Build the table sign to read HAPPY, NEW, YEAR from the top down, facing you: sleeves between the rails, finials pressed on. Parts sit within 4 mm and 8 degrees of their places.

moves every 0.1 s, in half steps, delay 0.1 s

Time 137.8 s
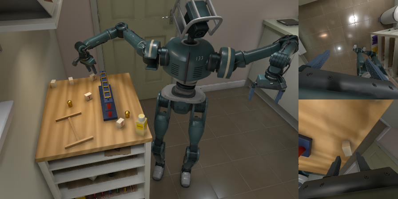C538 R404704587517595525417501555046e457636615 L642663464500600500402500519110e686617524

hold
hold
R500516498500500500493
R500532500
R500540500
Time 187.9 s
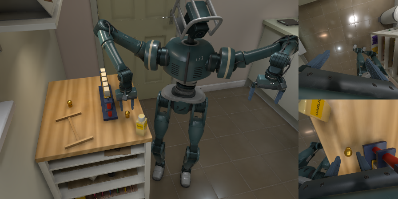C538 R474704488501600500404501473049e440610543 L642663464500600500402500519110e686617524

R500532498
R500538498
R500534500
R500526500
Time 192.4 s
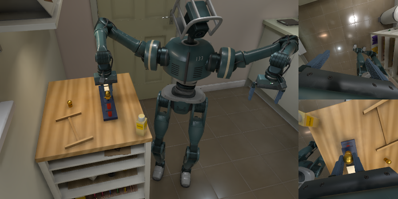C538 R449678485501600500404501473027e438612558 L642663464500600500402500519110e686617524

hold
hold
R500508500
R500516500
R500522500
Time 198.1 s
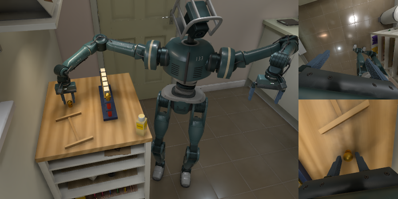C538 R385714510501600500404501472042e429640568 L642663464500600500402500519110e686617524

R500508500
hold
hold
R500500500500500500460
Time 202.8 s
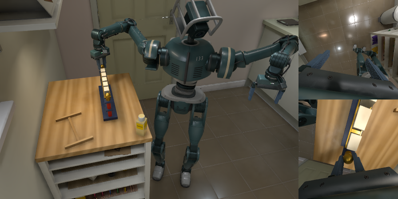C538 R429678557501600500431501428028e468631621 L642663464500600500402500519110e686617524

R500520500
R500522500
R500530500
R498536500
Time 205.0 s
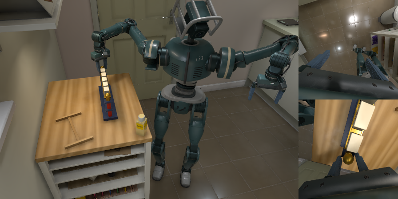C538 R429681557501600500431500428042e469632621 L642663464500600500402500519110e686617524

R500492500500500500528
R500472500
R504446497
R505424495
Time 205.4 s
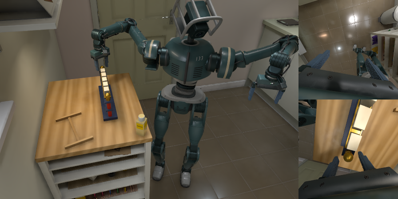C538 R429677557501600499431500428064e469631621 L642663464500600500402500519110e686617524

R514424487500490500500
R527440474500474500500
R538462466500458500500
R543482461500446500500
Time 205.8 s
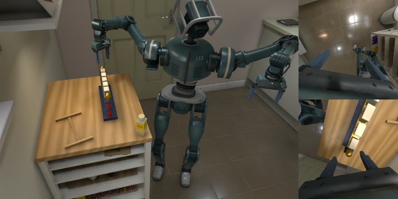C538 R433662553501600499441500419070e467626619 L642663464500600500402500519110e686617524

R543494459500442500500
R543500461502442500500
R540500466500456498500
R531500471
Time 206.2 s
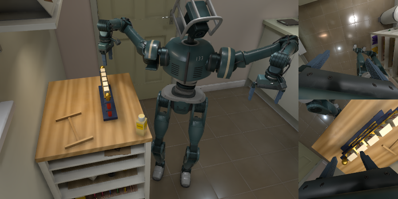C538 R443661544500600500480500402070e461628615 L642663464500600500402500519110e686617524

R519500482500496500500
hold
hold
R500502500
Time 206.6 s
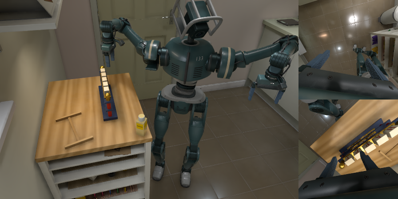C538 R446661541501600500484500401070e458628612 L642663464500600500402500519110e686617524

hold
R500500500
hold
hold
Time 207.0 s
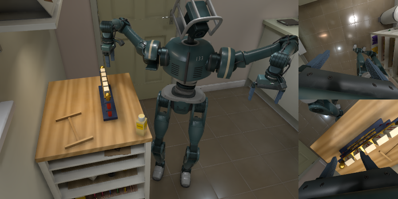C538 R446661541501600500484500401070e458628612 L642663464500600500402500519110e686617524

hold
hold
hold
hold
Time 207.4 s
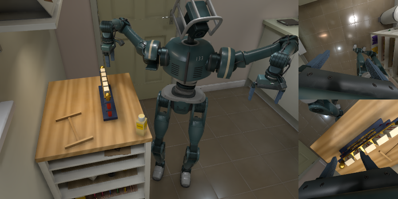C538 R446661541501600500484500401070e458628613 L642663464500600500402500519110e686617524

done
